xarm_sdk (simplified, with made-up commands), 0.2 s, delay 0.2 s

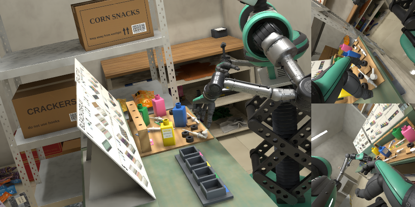R 197 -5 183, -59 80 -1, 80 59 -1, 51, tips 15 14 124, 24 80 126, 6 80 125, -10 40 66, -21 39 60. L 326 328 80, 25 10 -96, -37 93 0, 80, tips 15 1 124, 24 -94 125, 6 -94 125, -10 -40 66, -21 -39 59. Base. Camera 183 1730 707, 22 -91 -34, -97 -17 -17
right.set_servo_cartesian([197.3, -5.3, 183.3, -153.2, -89.1, 99.6])
right.set_gripper_position(452)
right.move_thumb(15.1, 13.8, 124.5)
right.move_index(23.7, 79.8, 125.6)
right.move_middle(6.4, 80.0, 125.4)
right.move_ring(-9.7, 39.9, 66.1)
right.move_little(-21.5, 38.9, 59.6)
left.set_servo_cartesian([326.5, 327.8, 80.0, -179.9, 15.7, -158.0])
left.set_gripper_position(706)
left.move_thumb(15.0, 0.6, 124.3)
left.move_index(23.7, -93.9, 125.5)
left.move_middle(5.9, -94.4, 125.3)
left.move_ring(-10.0, -40.5, 66.0)
left.move_little(-21.5, -39.3, 59.5)
base.move(0.0, 0.0, 0.0)

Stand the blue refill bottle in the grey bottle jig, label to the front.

right.set_servo_cartesian([197.2, -5.4, 183.3, -155.3, -89.1, 101.7])
right.set_gripper_position(451)
right.move_thumb(15.4, 13.4, 124.5)
right.move_index(23.7, 80.0, 125.6)
right.move_middle(5.9, 79.4, 125.4)
right.move_ring(-9.7, 40.0, 66.1)
right.move_little(-21.4, 39.2, 59.8)
left.set_servo_cartesian([330.4, 322.3, 82.6, -180.2, 15.1, -163.1])
left.set_gripper_position(615)
left.move_thumb(15.0, -7.4, 124.3)
left.move_index(23.7, -86.9, 125.5)
left.move_middle(5.9, -87.4, 125.3)
left.move_ring(-10.0, -40.8, 66.1)
left.move_little(-21.1, -39.5, 60.0)
